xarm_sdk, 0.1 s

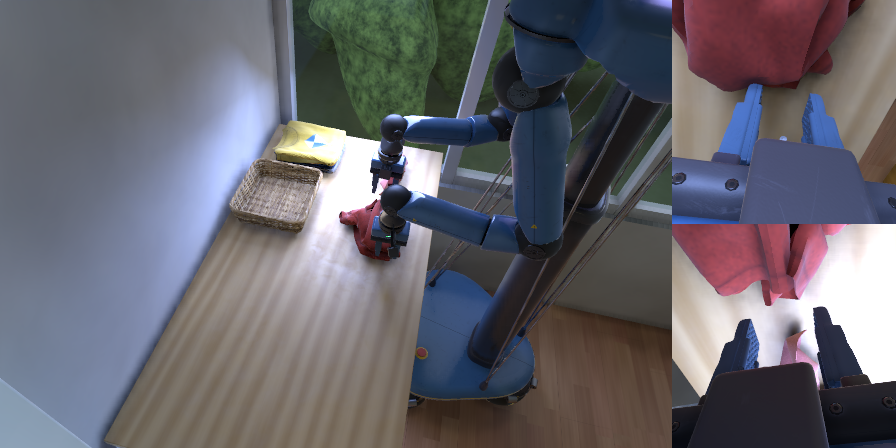R 364 4 72, -1 5 -100, 98 19 0, 49. L 267 202 50, 2 -9 -100, -97 -26 0, 37. Base. Camera 62 964 1036, 29 -60 -75, -89 -46 3
right.set_servo_cartesian([363.6, 3.5, 71.9, -179.8, -3.0, 101.1])
right.set_gripper_position(442)
left.set_servo_cartesian([267.2, 202.2, 50.2, 179.9, -5.3, -74.9])
left.set_gripper_position(332)
base.move(0.0, 0.0, 0.0)

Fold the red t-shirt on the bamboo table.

right.set_servo_cartesian([362.6, 7.6, 46.7, -180.0, -3.0, 101.1])
left.set_servo_cartesian([269.2, 197.6, 35.0, 179.9, -5.3, -75.9])
